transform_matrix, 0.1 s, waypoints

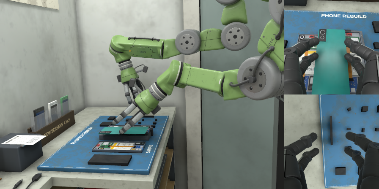R 456 -278 85, -28 5 -96, 1 100 5, 56, tips 18 -36 147, 18 36 146, -18 36 147, -18 -36 146. L 450 12 75, 77 0 -64, 0 -100 0, 49, tips 18 33 147, 18 -32 146, -18 -37 147, -18 37 147. Base. Camera 195 910 349, 19 -96 -19, -98 -19 -5
right matrix: -0.960 0.005 -0.279 0.456 -0.008 0.999 0.048 -0.278 0.279 0.048 -0.959 0.085; gripper: 0.056; thumb: 0.018 -0.036 0.147; index: 0.018 0.036 0.146; middle: -0.018 0.036 0.147; ring: -0.018 -0.036 0.146
left matrix: 0.638 -0.004 0.770 0.450 -0.001 -1.000 -0.004 0.012 0.770 0.002 -0.638 0.075; gripper: 0.049; thumb: 0.018 0.033 0.147; index: 0.018 -0.032 0.146; middle: -0.018 -0.037 0.147; ring: -0.018 0.037 0.147
base: 0.000 0.000 0.000

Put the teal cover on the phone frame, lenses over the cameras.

right matrix: -0.961 0.015 -0.276 0.456 0.000 0.999 0.052 -0.278 0.276 0.050 -0.960 0.085; middle: -0.018 0.037 0.147
left matrix: 0.647 0.000 0.763 0.449 0.001 -1.000 -0.001 -0.027 0.763 0.001 -0.647 0.078; gripper: 0.050; index: 0.018 -0.033 0.146; middle: -0.018 -0.018 0.143; ring: -0.018 0.016 0.142
